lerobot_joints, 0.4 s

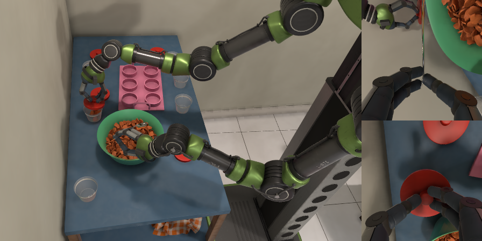R joints 16 40 56 28 -57 148, 765 -355 882, 11 12 -99, -98 -17 -13, 10, tips 0 -9 144, 12 17 146, -12 18 146. L joints -25 13 95 -5 -66 -28, 670 -83 957, 74 -63 -22, 10 43 -90, 0, tips 0 8 144, 12 -5 146, -12 -5 146. Torso joints 618. Base. Camera 674 610 1839, -20 -64 -75, -98 18 11
{"right_j1.pos": 16.4, "right_j2.pos": 39.8, "right_j3.pos": 56.4, "right_j4.pos": 28.4, "right_j5.pos": -56.6, "right_j6.pos": 148.2, "right_grip.pos": 8, "right_thumb_x.pos": 0.0, "right_thumb_y.pos": -8.8, "right_thumb_z.pos": 143.6, "right_index_x.pos": 11.5, "right_index_y.pos": 17.4, "right_index_z.pos": 145.7, "right_middle_x.pos": -11.5, "right_middle_y.pos": 18.4, "right_middle_z.pos": 145.6, "left_j1.pos": -24.8, "left_j2.pos": 12.7, "left_j3.pos": 95.3, "left_j4.pos": -4.8, "left_j5.pos": -66.3, "left_j6.pos": -28.0, "left_grip.pos": 0, "left_thumb_x.pos": 0.0, "left_thumb_y.pos": 8.5, "left_thumb_z.pos": 144.0, "left_index_x.pos": 11.5, "left_index_y.pos": -5.1, "left_index_z.pos": 145.7, "left_middle_x.pos": -11.5, "left_middle_y.pos": -5.5, "left_middle_z.pos": 145.6, "t1.pos": 618.1, "forward.pos": 0.0, "left.pos": 0.0, "turn_left.pos": 0.0}

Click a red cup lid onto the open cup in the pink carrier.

{"right_j1.pos": 16.0, "right_j2.pos": 40.3, "right_j3.pos": 53.4, "right_j4.pos": 29.7, "right_j5.pos": -54.1, "right_j6.pos": 147.1, "right_grip.pos": 0, "right_thumb_x.pos": 0.0, "right_thumb_y.pos": 15.8, "right_thumb_z.pos": 129.0, "right_index_x.pos": 11.5, "right_index_y.pos": -6.4, "right_index_z.pos": 135.7, "right_middle_x.pos": -11.5, "right_middle_y.pos": -4.3, "right_middle_z.pos": 135.9, "left_j1.pos": -24.8, "left_j2.pos": 12.7, "left_j3.pos": 95.3, "left_j4.pos": -4.7, "left_j5.pos": -66.5, "left_j6.pos": -28.1, "left_grip.pos": 0, "left_thumb_x.pos": 0.0, "left_thumb_y.pos": -14.8, "left_thumb_z.pos": 131.7, "left_index_x.pos": 11.5, "left_index_y.pos": 17.6, "left_index_z.pos": 131.9, "left_middle_x.pos": -11.5, "left_middle_y.pos": 19.0, "left_middle_z.pos": 130.9, "t1.pos": 618.1, "forward.pos": 0.0, "left.pos": 0.1, "turn_left.pos": 0.0}
